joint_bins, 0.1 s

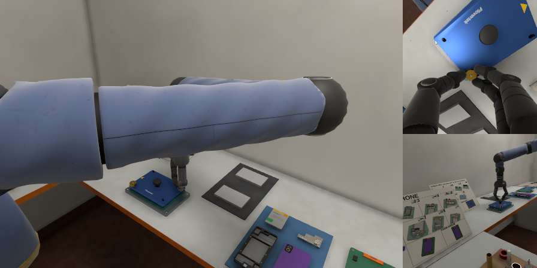R joints 88 47 -102 117 -79 -7 122, 646 -238 61, 0 0 -100, 79 61 0, 13, tips 0 -19 176, 15 18 177, -15 16 178. Torso joints 726. Base. Camera -61 -608 695, 82 34 -47, 40 -91 4

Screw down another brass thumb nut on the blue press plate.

127 128 131 128 125 129 164 0 128 128 128 128 128 128 128 128 128 126 128 128 128
